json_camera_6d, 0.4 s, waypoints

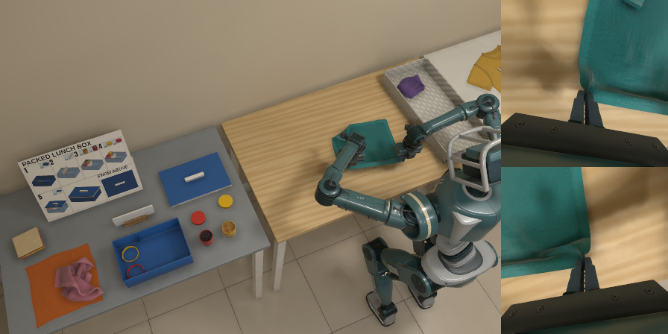R 684 -36 2083, 0 48 88, 98 -19 11, 4. L 434 -4 2066, 0 49 87, 99 -11 6, 4. Base. Camera 2601, -1 -53 -85
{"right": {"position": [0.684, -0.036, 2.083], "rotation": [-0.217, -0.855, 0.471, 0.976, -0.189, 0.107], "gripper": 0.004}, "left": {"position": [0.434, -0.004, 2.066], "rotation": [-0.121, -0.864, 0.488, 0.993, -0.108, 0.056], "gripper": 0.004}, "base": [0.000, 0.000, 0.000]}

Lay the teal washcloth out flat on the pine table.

{"right": {"position": [0.670, -0.172, 2.021], "rotation": [-0.276, -0.906, 0.320, 0.960, -0.243, 0.140], "gripper": 0.000}, "left": {"position": [0.438, -0.122, 1.994], "rotation": [-0.206, -0.919, 0.335, 0.978, -0.182, 0.102], "gripper": 0.000}, "base": [0.000, 0.000, 0.000]}
